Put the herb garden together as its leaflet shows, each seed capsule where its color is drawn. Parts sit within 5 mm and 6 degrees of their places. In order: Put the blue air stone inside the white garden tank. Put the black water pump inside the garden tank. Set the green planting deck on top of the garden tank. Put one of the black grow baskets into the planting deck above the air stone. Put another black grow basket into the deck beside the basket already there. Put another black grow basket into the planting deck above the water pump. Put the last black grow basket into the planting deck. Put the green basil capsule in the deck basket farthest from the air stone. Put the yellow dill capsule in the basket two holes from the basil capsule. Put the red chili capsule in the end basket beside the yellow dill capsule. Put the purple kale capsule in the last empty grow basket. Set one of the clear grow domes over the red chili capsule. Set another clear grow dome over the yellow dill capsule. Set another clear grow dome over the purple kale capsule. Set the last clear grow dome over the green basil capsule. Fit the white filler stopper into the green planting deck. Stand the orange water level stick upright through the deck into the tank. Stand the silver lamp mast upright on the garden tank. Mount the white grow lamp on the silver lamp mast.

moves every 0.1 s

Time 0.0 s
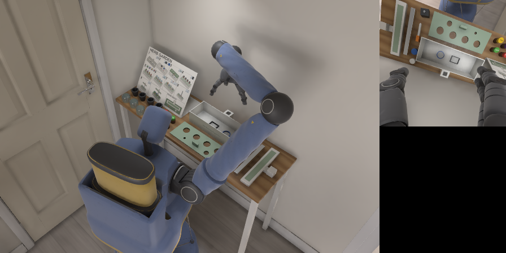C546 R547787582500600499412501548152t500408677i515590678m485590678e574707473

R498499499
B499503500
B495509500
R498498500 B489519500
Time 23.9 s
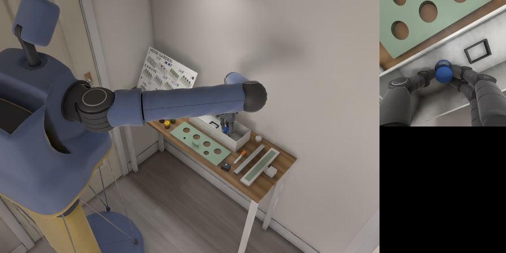C546 R550847578500600500474500597031t500473676i515527678m485525678e550702485

hold
R499498500
hold
hold
hold
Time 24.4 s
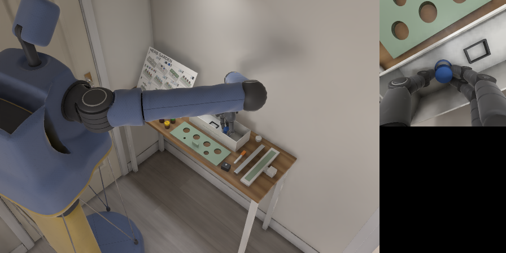C546 R550847578500600500474500597031t500473676i515527678m485525678e550701486

R499502499
R499506499
R499510499500500501500
R499511499
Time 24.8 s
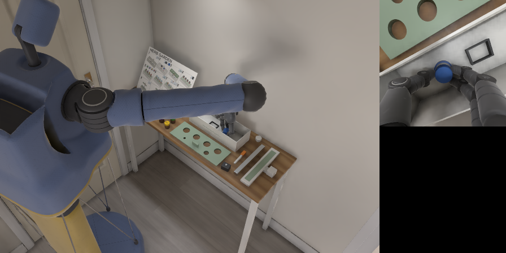C546 R550851578499600500474500597031t500473676i515527678m485525678e550703487

R499510499
R499506500
Rt500508498
Rt500509497
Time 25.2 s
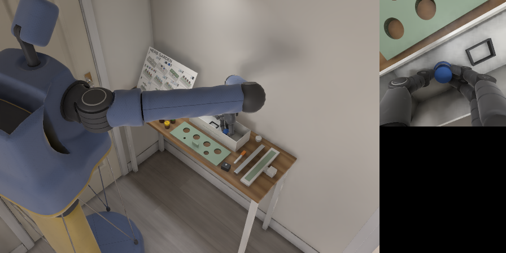C546 R550852578499600501474499597030t500472677i515526677m485524677e550704487

Rt500510497i500496500m500497500
hold
R499503498t500509497
R499497498499500499500
R499490499
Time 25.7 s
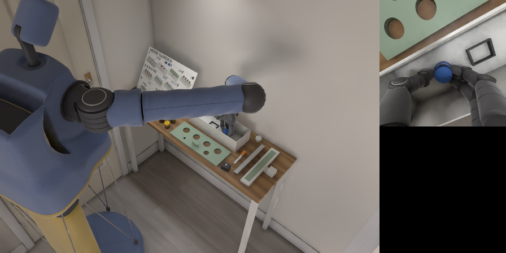C546 R550852578499600501474499597030t500473676i515527678m485525678e550704486

R498486500
R498485500t500507498
R498489499t500505499m500496499
R498493499
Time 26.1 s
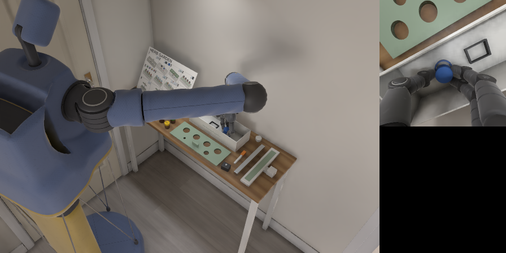C546 R550847578500600500474500597030t500473676i515527678m485525678e550702485

hold
Ri500495499
hold
hold
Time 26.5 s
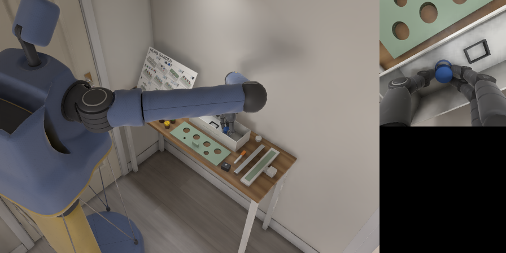C546 R550847578499600500474500597031t500473676i515527678m485525678e550702485

hold
R499503500e500502506
R499508500500500501500e500504508
R499511500
R499510499
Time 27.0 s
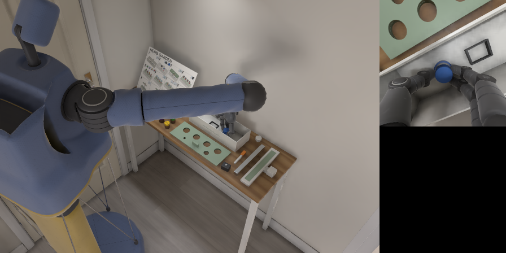C546 R550850578498600500474500597031t500473676i515527678m485525678e550703487

R499505499
hold
Rt500507498
Rt500508497i500494498m500496499
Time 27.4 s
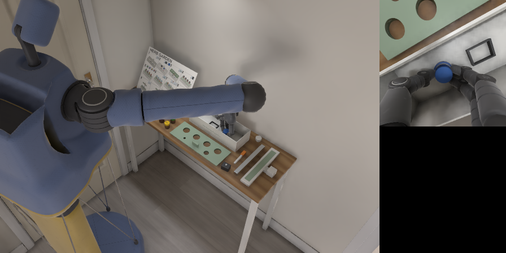C546 R550852578498600500474499597030t500473676i515527678m485525678e550704487

Rt500506498i500495498m500497499
Rt500502500i500498500m500499500
Rt500499500i500501500m500501500
Rt500498500i500502500m500502500
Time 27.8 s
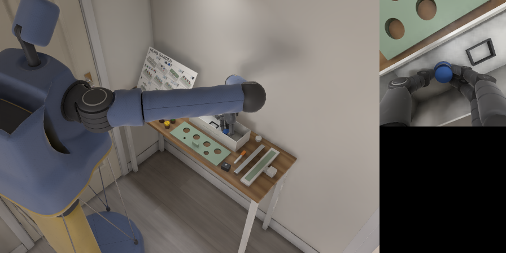C546 R550852578498600500474499597032t500472677i515528678m485525677e550704487

Rt500497500i500504500m500504501
Rt500496500i500505500m500505501
Rt500495500m500508501
Rm500510501
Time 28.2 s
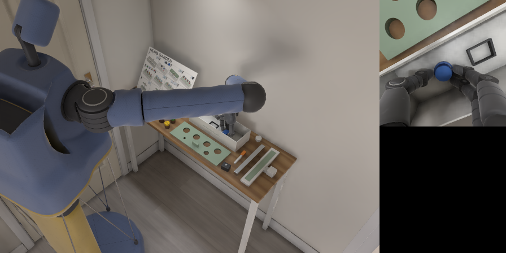C546 R550852578498600500474500597042t500467677i515533678m485530678e550704487

Rt500498500m500507501
Rm500502501
Rm500499500
hold
R498497500t500497500i500503500m500502500
R498490500500499500500
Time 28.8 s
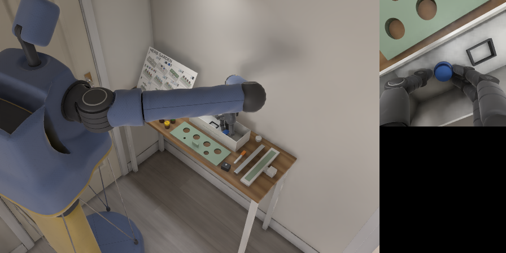C546 R550852578498600500474500597045t500466677i515533678m485533678e550704487

R499481499500498500500
R499467496500495500500
R498456491500491499500e502481483
R496451482500488499500e502477476
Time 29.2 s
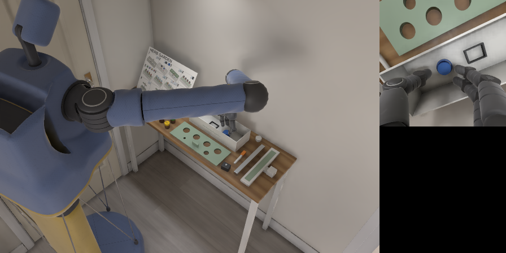C546 R550840576499600500467499594050t500463677i515536679m485535678e551698481

R496454471500487500500e502480466
R495466459500487500500e502489455
R494480451499487500500e501498451
R494492447499487500500e500512445
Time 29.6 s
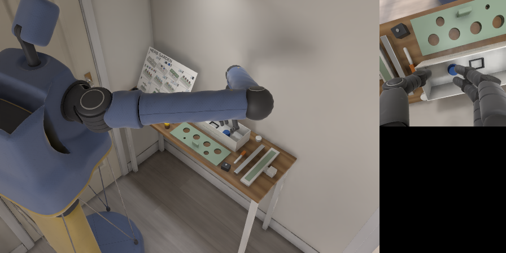C546 R548826561500600501450499586050t500463677i515536679m485535678e551692462

R494500446499487500500
R495508445499487500500
R494512447500487500500
R494516447500488500500
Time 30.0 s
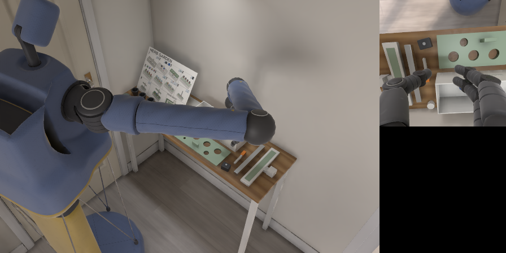C546 R545828538499600501434499575050t500463677i515536679m485535678e549699439

R494518450500488499500
R494519457499488499500
R495519465499489500500
R498514479500492500500
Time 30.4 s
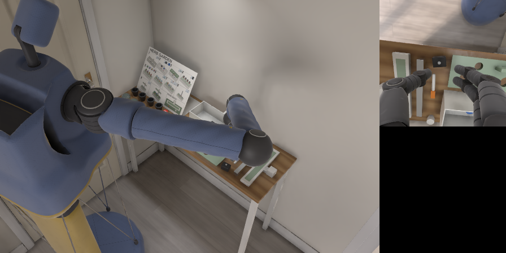C546 R543837520500600500422500563050t500463677i515536679m485535678e544704423

R499509490500495500500
R498504496
R498501499
hold
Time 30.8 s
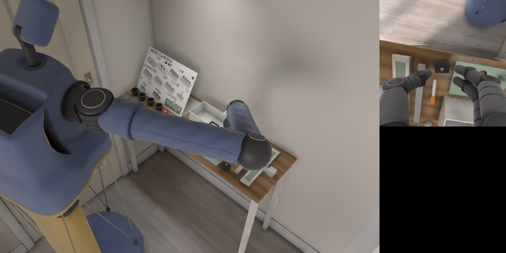C546 R543840518500600500419500559050t500463677i515536679m485535678e544704421

hold
R499499499
hold
hold
hold
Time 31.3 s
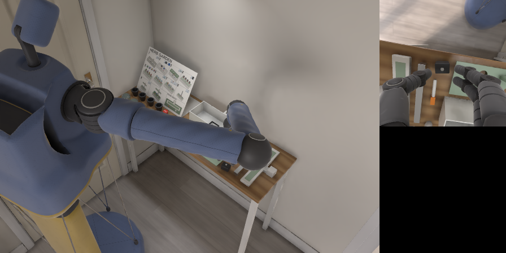C546 R543840517500600500419500559050t500463677i515536679m485535678e544704421

R499499500502498498500t500499500m500501500
R500500500504496497500
R500503499506492496500
R501505499508490495500
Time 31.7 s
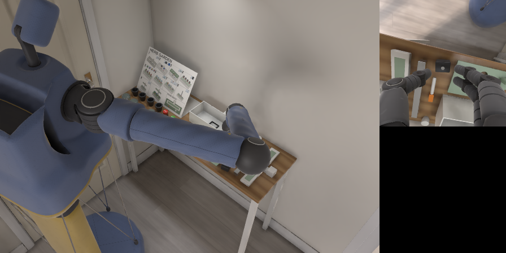C546 R544841518504600506415500552051t500462677i515536679m485536678e542705417

R501506499509490495500
R500507499508492495500
R499513499505495497500
R499519500t500505500i500495500m500495500
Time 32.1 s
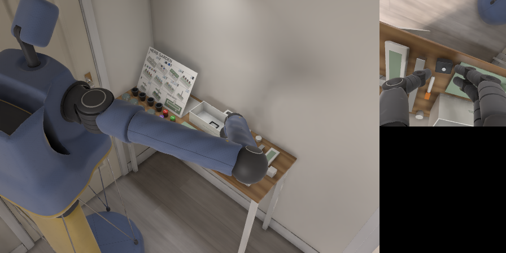C546 R544846518508598515410500544051t500462677i515536679m485536678e539707410

R500520500i500494500m500494500
R499516500t500505500
R499508499t500505500i500500499m500494500
R498502499t500501500m500494500
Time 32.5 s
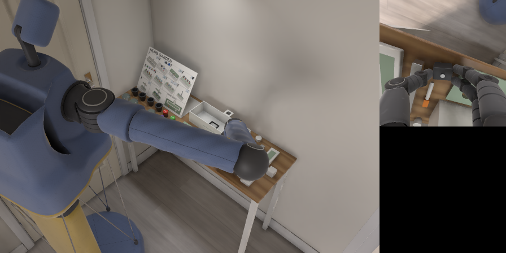C546 R544852518508598516410500544042t500467677i515533678m485531679e541707413

Rt500502499i500496499m500498499
Rt500506498i500493499m500495498
Rt500511497i500491498m500493497
Rt500511497m500492498
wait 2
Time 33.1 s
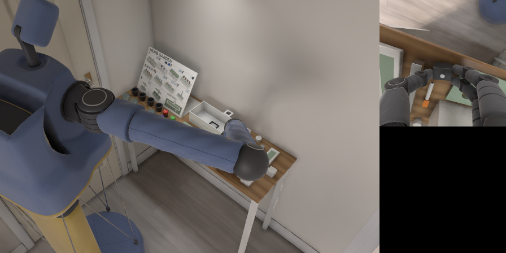C546 R544853518508598516410500544040t500467676i515531678m485530678e541707413

R498490500i500492499
R496482503500501500500
R491473515500502500500
R485468529500503500500
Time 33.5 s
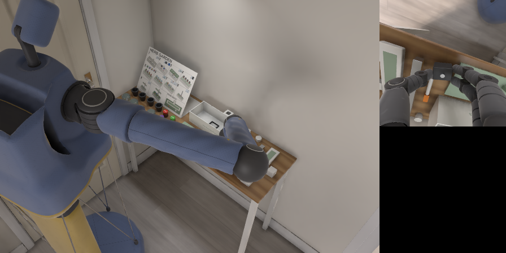C546 R543847520508598516411500545040t500467676i515531678m485530678e540707412

R481466540500504500500
R481468546500504500500
R483472549499503500500
R484474551499503500500
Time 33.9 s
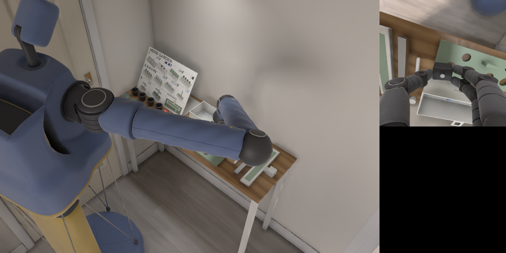C546 R536834538509598515413500550040t500467676i515531678m485530678e546704428

R486477552500504500500
R488480552500504500500
R490483554500503500500
R492487556500503500500
